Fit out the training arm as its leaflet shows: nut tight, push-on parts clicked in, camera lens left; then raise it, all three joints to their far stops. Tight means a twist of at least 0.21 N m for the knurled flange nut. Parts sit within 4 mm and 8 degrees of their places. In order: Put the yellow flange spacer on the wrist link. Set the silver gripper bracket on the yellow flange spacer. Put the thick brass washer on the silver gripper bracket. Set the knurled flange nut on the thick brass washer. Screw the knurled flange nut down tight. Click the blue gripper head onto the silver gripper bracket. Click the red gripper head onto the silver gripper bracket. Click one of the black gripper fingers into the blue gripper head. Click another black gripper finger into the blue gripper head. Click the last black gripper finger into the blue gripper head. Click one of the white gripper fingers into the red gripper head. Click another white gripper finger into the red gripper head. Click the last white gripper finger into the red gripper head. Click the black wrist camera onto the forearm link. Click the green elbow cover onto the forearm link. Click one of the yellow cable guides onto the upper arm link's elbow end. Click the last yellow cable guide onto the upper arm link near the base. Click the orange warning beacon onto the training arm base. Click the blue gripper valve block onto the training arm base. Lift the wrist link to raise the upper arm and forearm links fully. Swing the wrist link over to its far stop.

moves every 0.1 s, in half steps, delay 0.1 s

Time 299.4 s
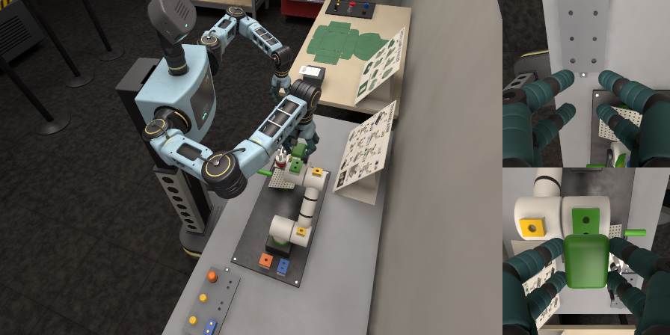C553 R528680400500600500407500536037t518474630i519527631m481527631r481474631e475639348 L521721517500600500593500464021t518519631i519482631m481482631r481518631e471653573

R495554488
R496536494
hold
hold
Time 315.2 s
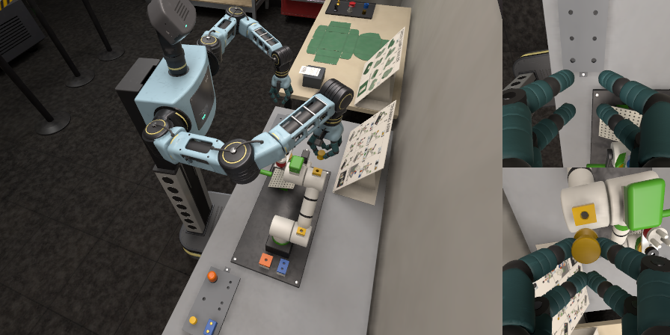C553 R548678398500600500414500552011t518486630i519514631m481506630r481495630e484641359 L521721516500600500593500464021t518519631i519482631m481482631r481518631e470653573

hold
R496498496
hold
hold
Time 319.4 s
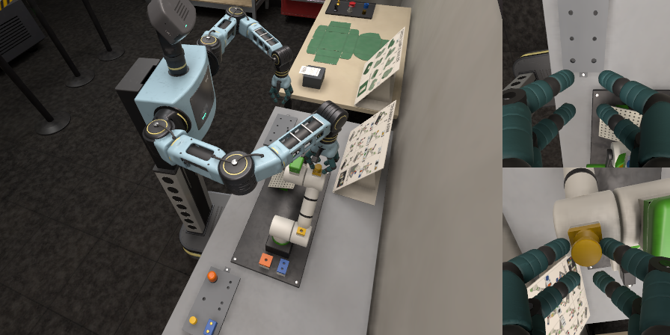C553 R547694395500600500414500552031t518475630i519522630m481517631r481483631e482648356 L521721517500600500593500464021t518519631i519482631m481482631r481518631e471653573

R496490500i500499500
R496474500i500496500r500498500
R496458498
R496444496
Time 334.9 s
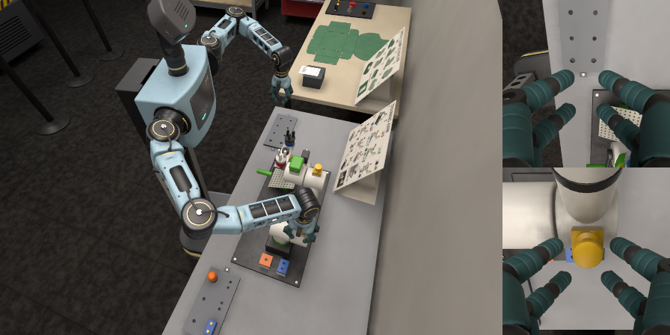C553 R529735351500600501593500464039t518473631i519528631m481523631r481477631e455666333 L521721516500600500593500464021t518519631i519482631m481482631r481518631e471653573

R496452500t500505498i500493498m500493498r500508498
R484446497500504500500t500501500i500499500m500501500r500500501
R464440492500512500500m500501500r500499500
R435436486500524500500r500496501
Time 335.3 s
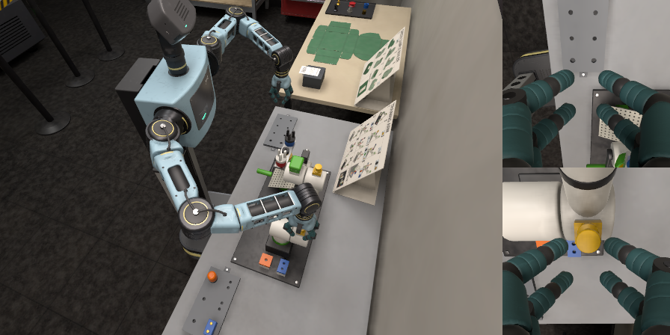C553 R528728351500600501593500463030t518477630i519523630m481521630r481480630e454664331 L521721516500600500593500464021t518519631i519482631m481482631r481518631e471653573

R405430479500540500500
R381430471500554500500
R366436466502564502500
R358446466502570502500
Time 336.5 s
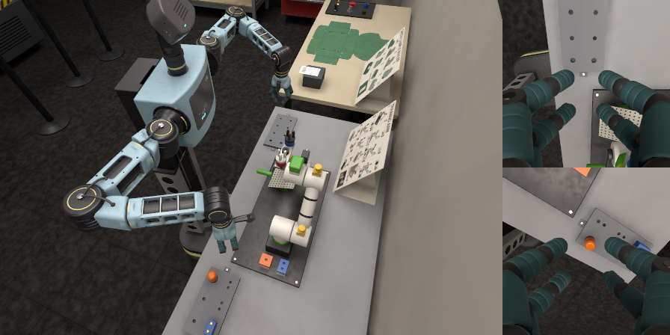C553 R467710336502600500513500401032t518476631i519524631m481524631r481476631e390645333 L521721516500600500593500464021t518519631i519482631m481482631r481518631e471653573

R392596470500580502500e439478553
R413616475500578502500e470490526
R435630480500576502500e498506500
R459640486500572502500e528524474
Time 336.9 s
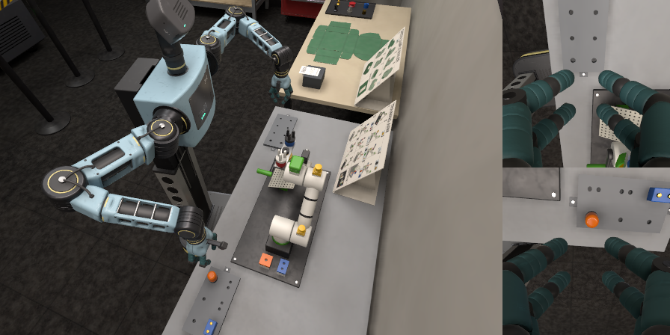C553 R448724330501600500466500406032t518476631i519524631m481524631r481476631e378640342 L521721516500600500593500464021t518519631i519482631m481482631r481518631e471653573

R482646491498568502500e549538455
R500638496498558500500
R510618501498548500500
R512584501498534500500
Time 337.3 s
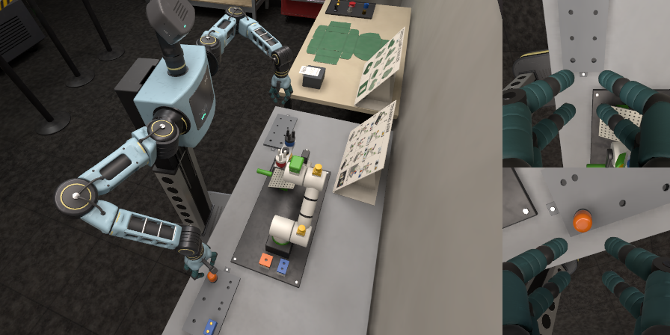C553 R444749328500600500432500427032t518476631i519524631m481524631r481476631e385645336 L521721516500600500593500464021t518519631i519482631m481482631r481518631e471653573

R508546502
R504518502
hold
hold
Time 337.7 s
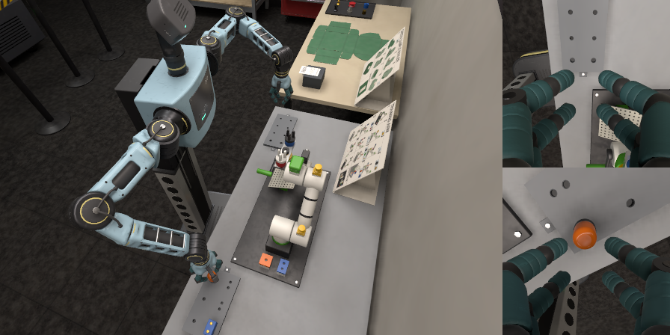C553 R445759328499600500422499438032t518476631i519524631m481524631r481476631e393649331 L521721516500600500593500464021t518519631i519482631m481482631r481518631e471653573

hold
R500500500
hold
R500516500
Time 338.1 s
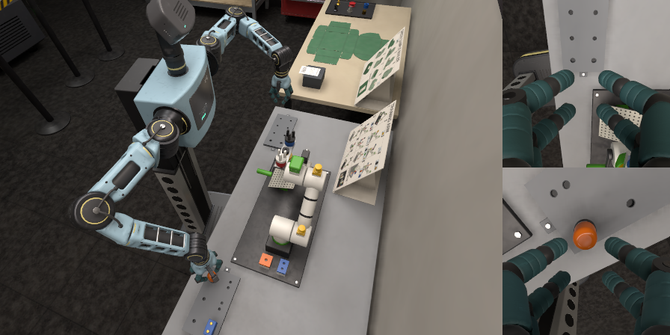C553 R445760328500600499422499438032t518476631i519524631m481524631r481476631e393649331 L521721516500600500593500464021t518519631i519482631m481482631r481518631e471653573

R500542500
R502568500502500498500
R502584500e578524468
R500582502
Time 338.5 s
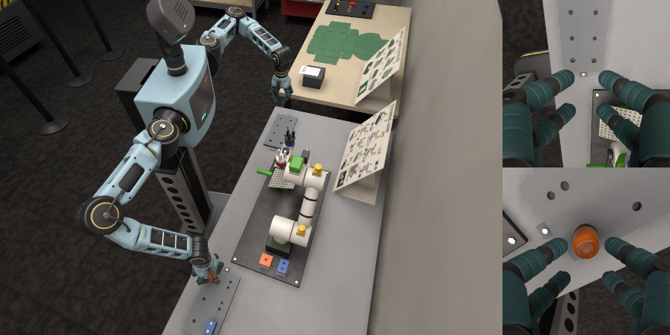C553 R446767328500600500422500438032t518476631i519524631m481524631r481476631e397651329 L521721516500600500593500464021t518519631i519482631m481482631r481518631e471653573

R498566504
R498542502
R498520502
hold
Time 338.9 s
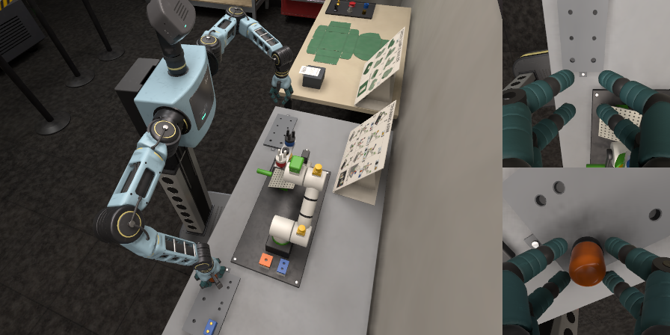C553 R446778328500600501422501438032t518476631i519524631m481524631r481476631e409655325 L521721516500600500593500464021t518519631i519482631m481482631r481518631e471653573

R498502502
Rt500505500i500495500m500496500r500505500
hold
Rt500505500i500495500r500505500
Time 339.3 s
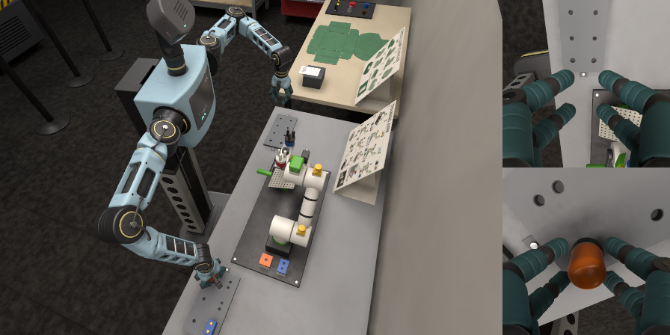C553 R446779329500600500422500438029t518478631i519523631m481522631r481478631e410656325 L521721516500600500593500464021t518519631i519482631m481482631r481518631e471653573

Rt500505500i500495500m500496500r500505500
Rt500505500i500495500m500496500r500505500
Rt500505500i500495500m500496500r500505500
Rt500505500i500495500m500496500r500505500
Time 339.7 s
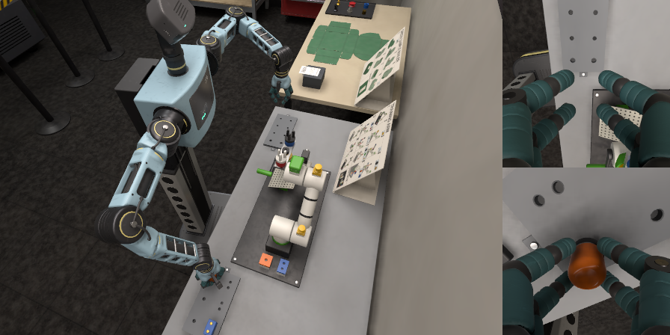C553 R446779329500600500422500438017t518484631i519517631m481518631r481483631e410656325 L521721516500600500593500464021t518519631i519482631m481482631r481518631e471653573

Rt500505500i500495500m500496500r500505500
Rt500505500i500495500m500496500r500505500
Rt500501499i500498499m500499499r500502499
Rt500504498i500493497m500493498r500507497
Rt500507496i500488494m500488495r500513494
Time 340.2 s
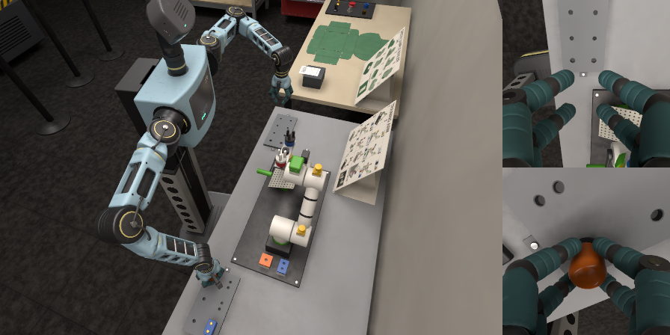C553 R446778329500600500422500438009t518488631i519513632m481516631r481486632e410656325 L521721516500600500593500464021t518519631i519482631m481482631r481518631e471653573

Rt500509496i500485493m500485494r500515493
Ri500487494
hold
Ri500488495m500488495
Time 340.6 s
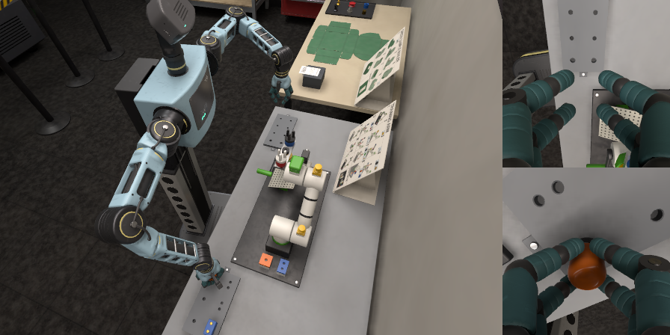C553 R446779329500600500422500438003t519491629i519511630m481514630r481488630e410656325 L521721516500600500593500464021t518519631i519482631m481482631r481518631e471653573

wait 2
R498484500
R500470500
R504458502500504500500
R512454505500508500500
R533446512500516500500
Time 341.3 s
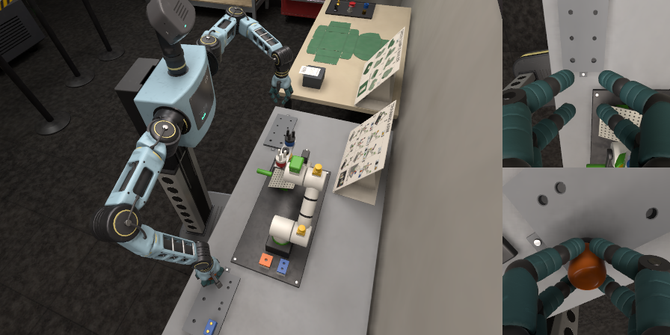C553 R446775328500600500422500438003t519491629i519511630m481514630r481488630e407654326 L521721516500600500593500464021t518519631i519482631m481482631r481518631e471653573

R561442519500524500500
R585440525500534500500
R598442530500540500500
R606448532500544500500
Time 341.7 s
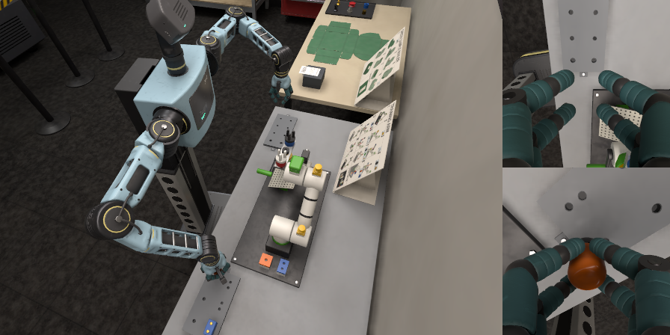C553 R455766331500600500415500448003t519491629i519510630m481514630r481488630e405653326 L521721516500600500593500464021t518519631i519482631m481482631r481518631e471653573

R610452536500544500500
R610460538500546500500
R612464538500546500500
R614470541500544500500
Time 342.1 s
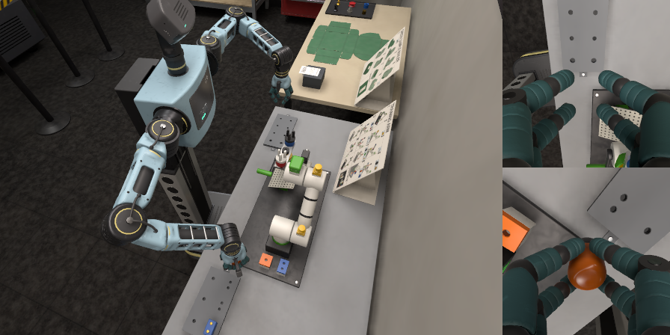C553 R473757336500600500404500472003t519491629i519510630m481514630r481488630e414656324 L521721516500600500593500464021t518519631i519482631m481482631r481518631e471653573

R614474543500542500500
R598480540498534500500
R576484534500526498500
R547488523
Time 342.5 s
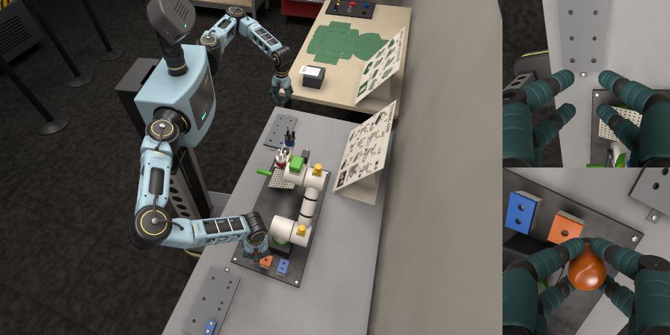C553 R492753343499600500400499496003t519491629i519510630m481514630r481488630e429659324 L521721516500600500593500464021t518519631i519482631m481482631r481518631e471653573

R521494511500506498500
hold
hold
hold
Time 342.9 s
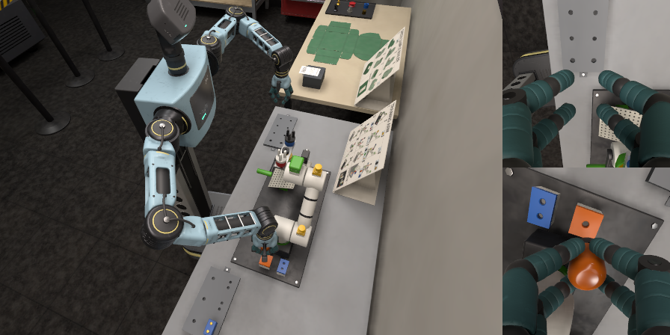C553 R498752346500600500400500502003t519491629i519510630m481514630r481488630e434660325 L521721516500600500593500464021t518519631i519482631m481482631r481518631e471653573

R498520492502500500500
R499544484
R499562482504500498500e522512505
R499568488504500498500
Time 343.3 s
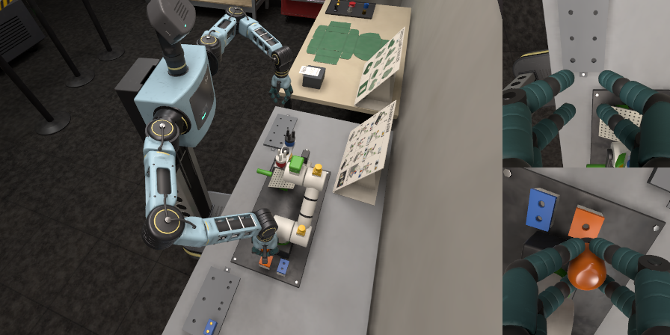C553 R498755345500600501400500502003t519491629i519510630m481514630r481488630e435661325 L521721516500600500593500464021t518519631i519482631m481482631r481518631e471653573

R498558492
R496544496
R498524500500500498500
hold
